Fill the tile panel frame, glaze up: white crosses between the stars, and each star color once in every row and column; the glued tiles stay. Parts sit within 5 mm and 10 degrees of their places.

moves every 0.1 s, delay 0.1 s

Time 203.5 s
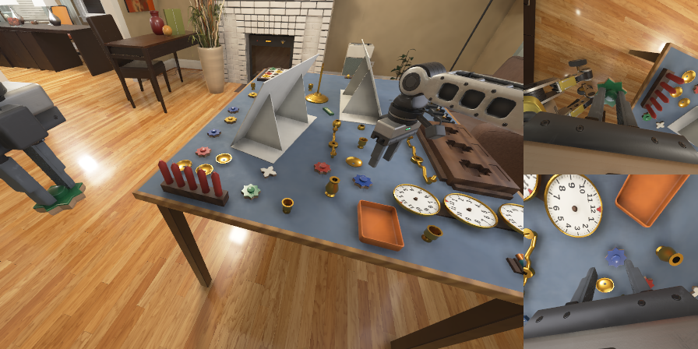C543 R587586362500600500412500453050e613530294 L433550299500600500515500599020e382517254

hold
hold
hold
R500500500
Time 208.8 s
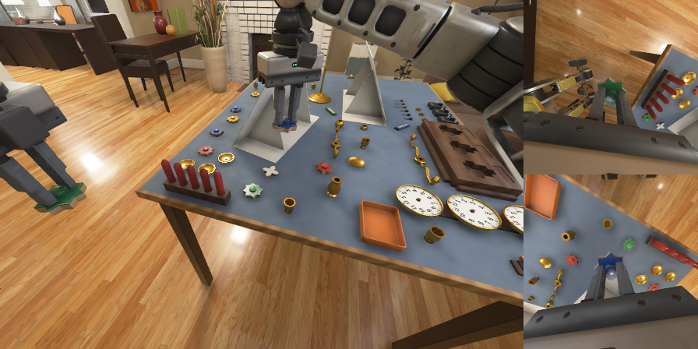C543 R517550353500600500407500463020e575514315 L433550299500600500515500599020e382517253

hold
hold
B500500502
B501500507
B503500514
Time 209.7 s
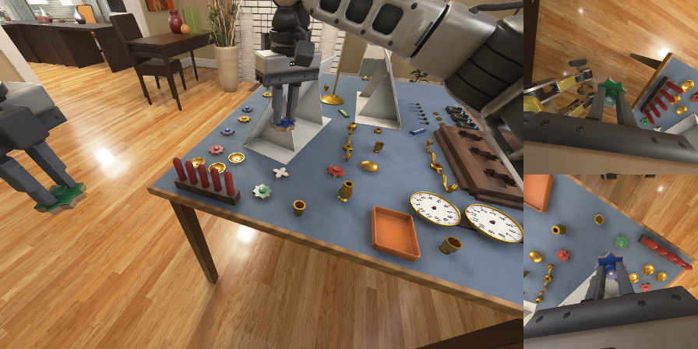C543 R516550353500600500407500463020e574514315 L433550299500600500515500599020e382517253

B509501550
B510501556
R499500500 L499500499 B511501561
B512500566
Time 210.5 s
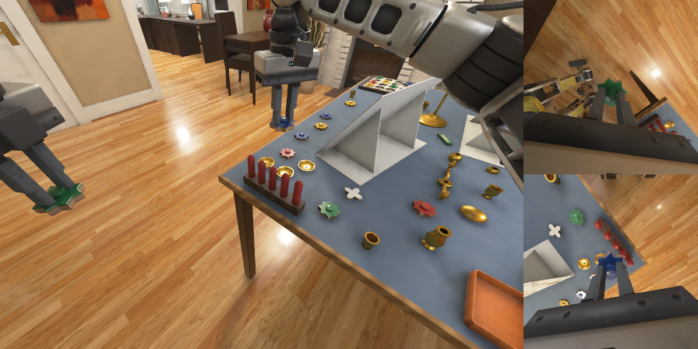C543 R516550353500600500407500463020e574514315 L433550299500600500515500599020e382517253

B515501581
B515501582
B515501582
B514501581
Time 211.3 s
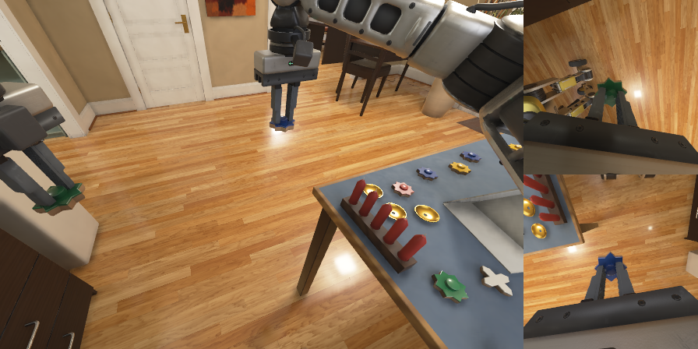C543 R516550353500600500407500463020e574514315 L433550299500600500515500599020e382517253

B512501568
B512501564
B511500559
B509500553
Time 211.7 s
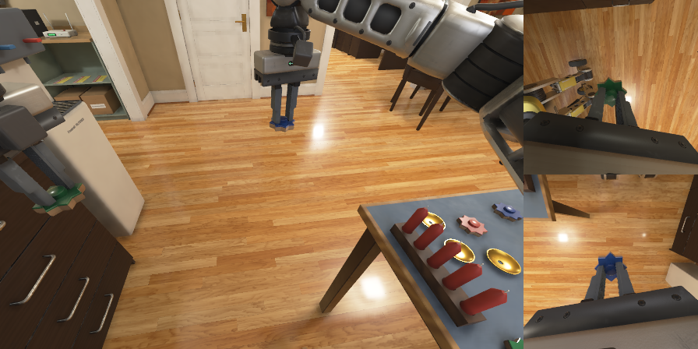C543 R516550353500600500407500463020e574514315 L433550299500600500515500599020e382517253

B508501547
R501500499 B507501541
L500500501 B506500534
B505500526
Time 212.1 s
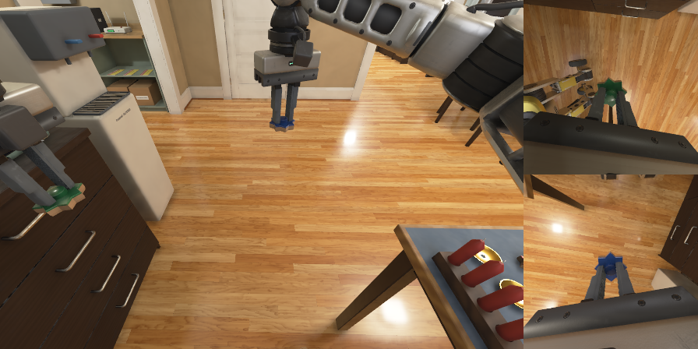C543 R516550353500600500407500463020e574514315 L433550299500600500515500599020e382517253

B504500519
R501499500 B502500512
L501500500
hold
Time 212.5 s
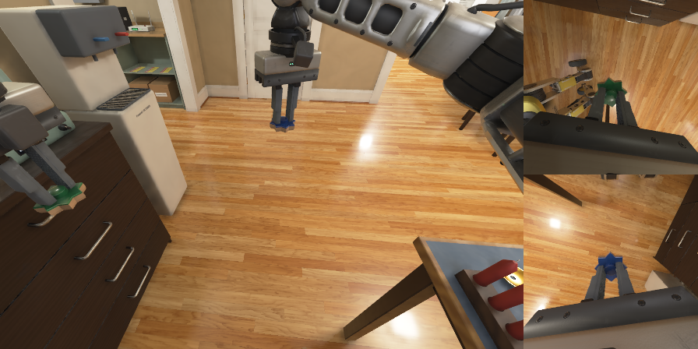C543 R516550353500600500407500463020e574514315 L433550299500600500515500599020e382517253

hold
hold
hold
B501500499
B505500495
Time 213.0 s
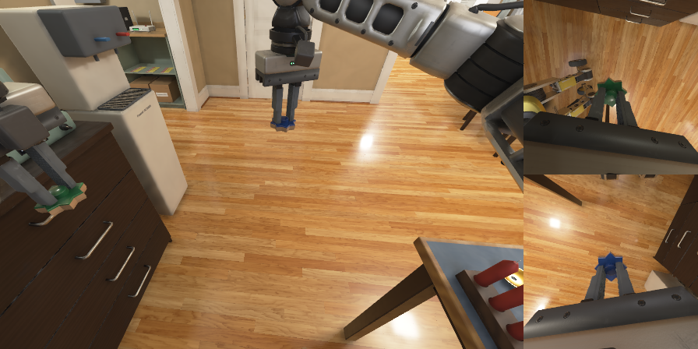C543 R516550353500600500407500463020e574514315 L433550299500600500515500599020e382517253

B511500491
B517500486
B522500481
B527499477
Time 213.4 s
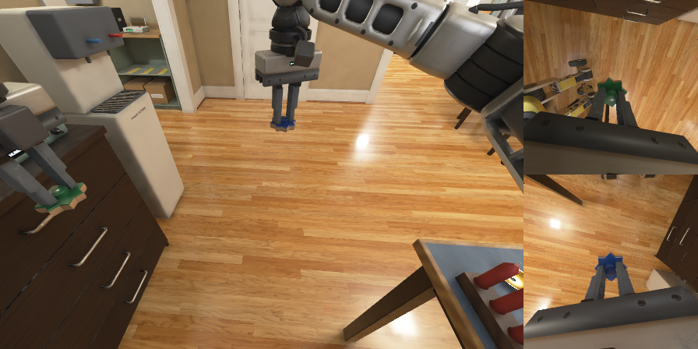C543 R516550353500600500407500463020e574514315 L433550299500600500515500599020e382517253

R501500500 B532499473
L501500501 B537499468
B541499464
B545498460
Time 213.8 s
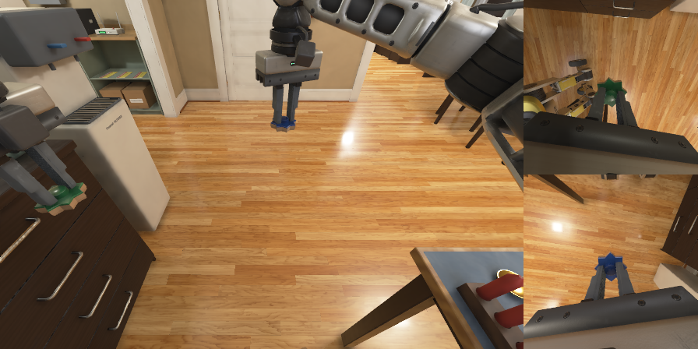C543 R516550353500600500407500463020e575514315 L433550299500600500515500599020e382517254

B549498457
B553498454
L500500501 B557497451
B561497448
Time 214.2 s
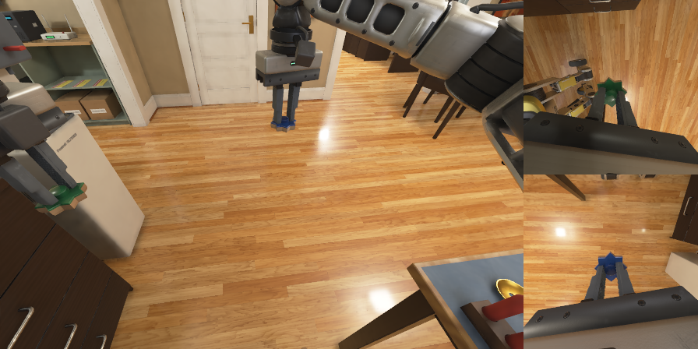C543 R516550353500600500407500463020e575514315 L433550300500600500515500599020e382517254

B563497445
R501500501 B565497443
R501500500 B568496441
B570496439
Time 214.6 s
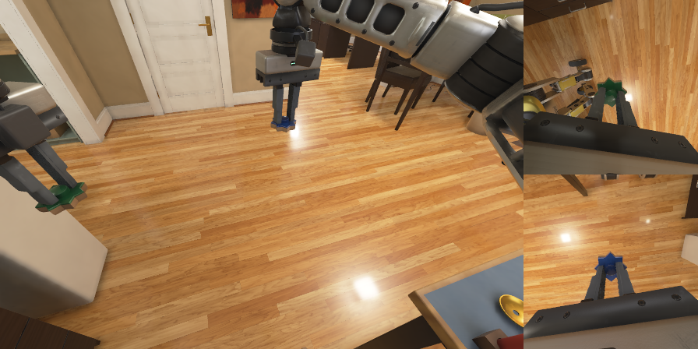C543 R516550353500600500407500463020e575514315 L433550300500600500515500599020e382517254

B571496438
B572496438
B572496437
B573495436
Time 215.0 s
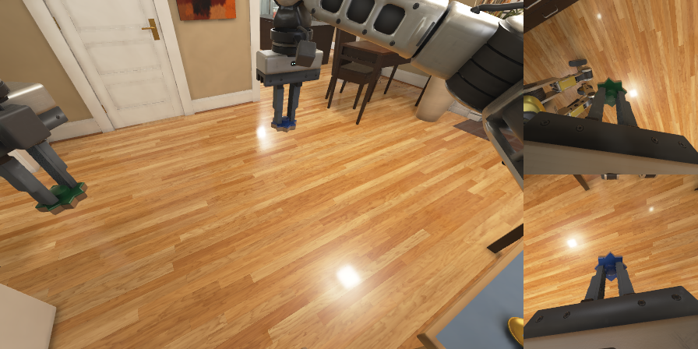C543 R517550353500600500407500463020e575514315 L433550300500600500515500599020e382517254

B573495437
B572496438
B571496438
B570496439
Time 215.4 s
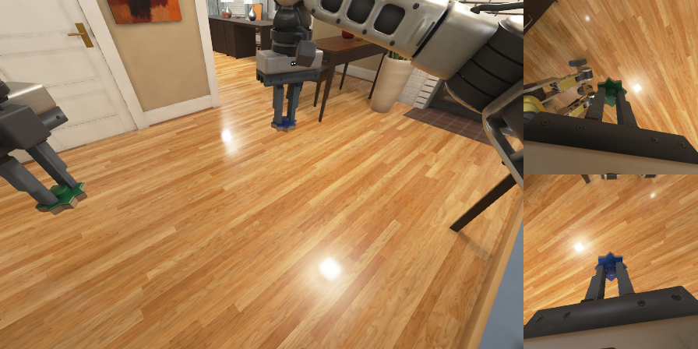C543 R516550353500600500407500463020e575514315 L433550300500600500515500599020e382517254

B568496441
B565497443
B563497445
B561497447
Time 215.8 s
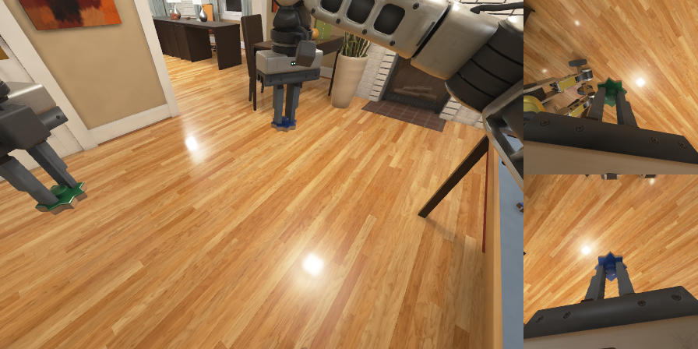C543 R516550353500600500407500463020e575514315 L433550300500600500515500599020e382517254

B558497450
B554498453
B550498456
B546498460
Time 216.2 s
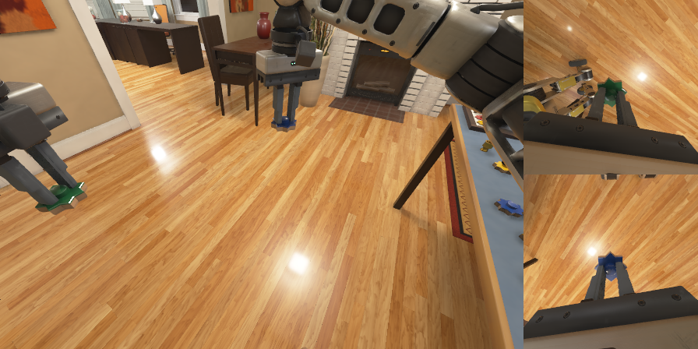C543 R516550353500600500407500463020e575514315 L433550300500600500515500599020e382517253

B541499464
B537499468
R499499499 B532499472
B527499476
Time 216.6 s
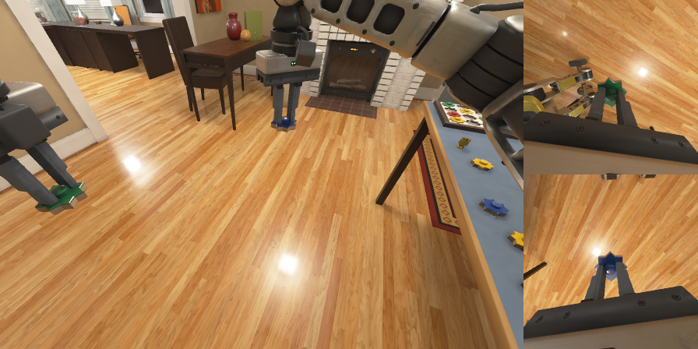C543 R516550353500600500407500463020e575514315 L433550300500600500515500599020e382517254

B522500480
B517500485
L499500499 B512500490
B507500495
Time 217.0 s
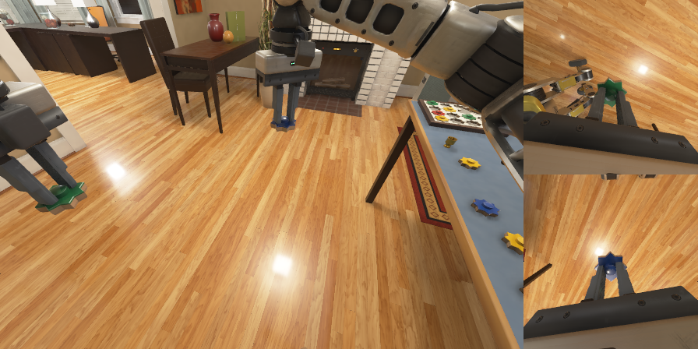C543 R516550353500600500407500463020e575514315 L433550300500600500515500599020e382517253

hold
hold
hold
R499500500
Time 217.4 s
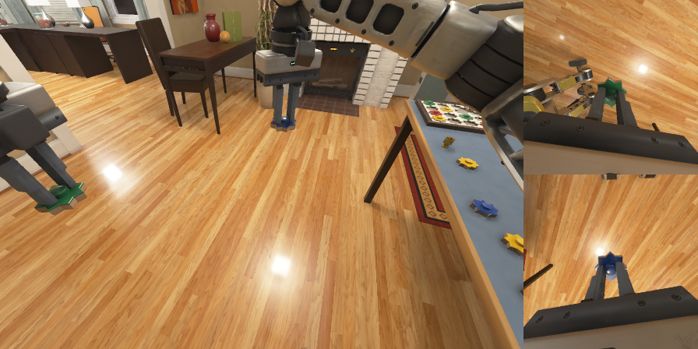C543 R516550353500600500407500463020e575514315 L433550300500600500515500599020e382517253

hold
hold
hold
hold
B504500497
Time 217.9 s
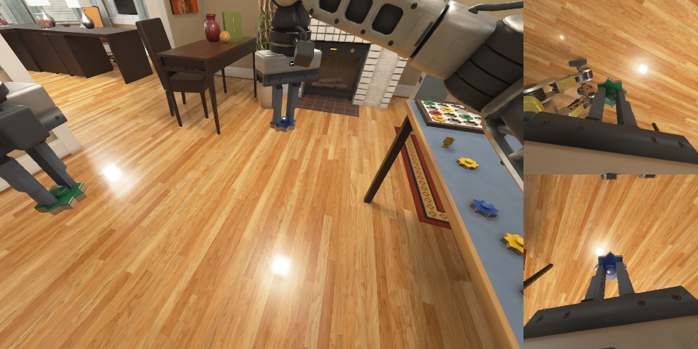C543 R516550353500600500407500463020e574514315 L433550300500600500515500599020e382517253

B509500493
B515500488
B520500484
B524499481
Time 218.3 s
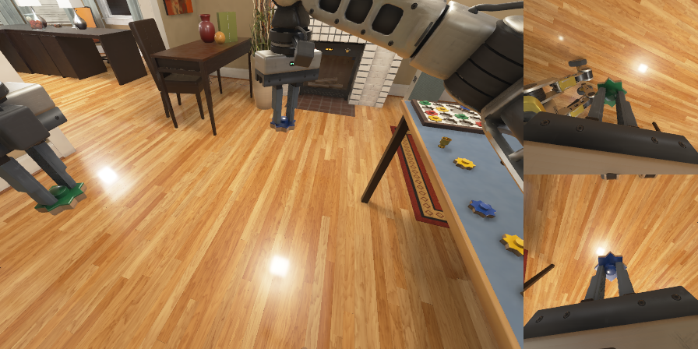C543 R516550353500600500407500463020e574514314 L433550300500600500515500599020e382517252

B529499478
R501500500 B534499474
B538499470
B542499466
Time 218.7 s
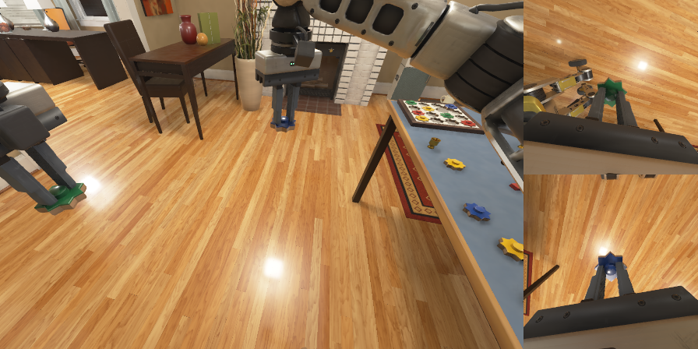C543 R516550353500600500407500463020e574514314 L433550300500600500515500599020e382517250

B546499463
L501500501 B550498461
B553498458
B557498455
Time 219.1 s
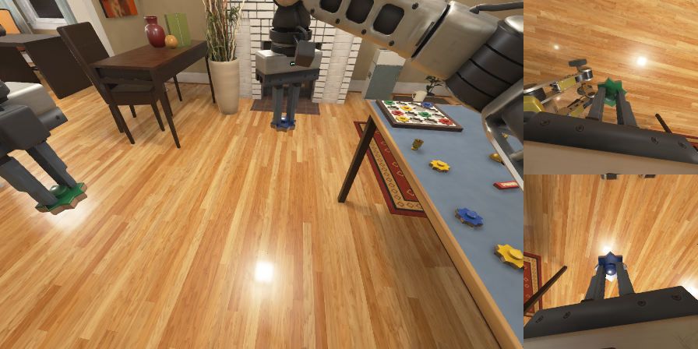C543 R516550353500600500407500463020e574514313 L433550300500600500515500599020e382517249

B560497453
B563497451
B565497448
R501500500 B567497446
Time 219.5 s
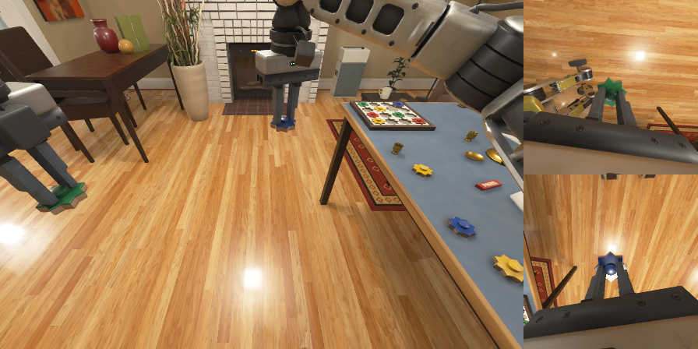C543 R516550353500600500407500463020e573514313 L433550300500600500515500599020e382517248

B569496445
B571496444
B572496443
B573496443
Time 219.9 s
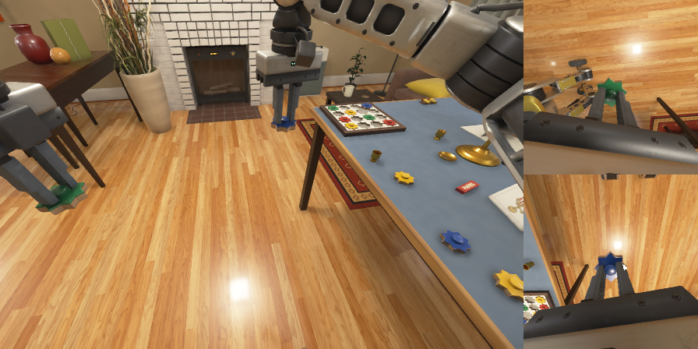C543 R516550353500600500407500463020e574514312 L433550300500600500515500599020e382517247

B573496442
B573496442
B573496442
B573497443
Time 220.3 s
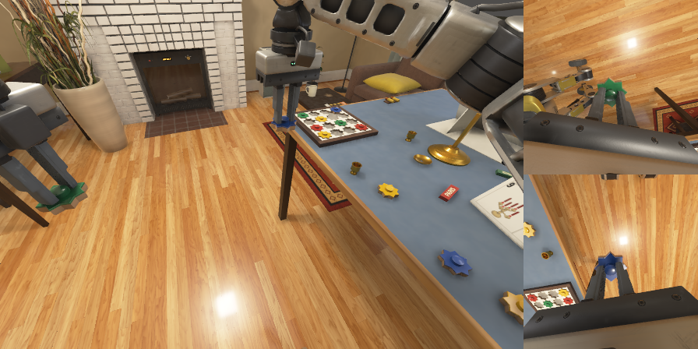C543 R516550353500600500407500463020e574514312 L433550300500600500515500599020e382517247

B572497443
B570496444
B569496445
B567497447
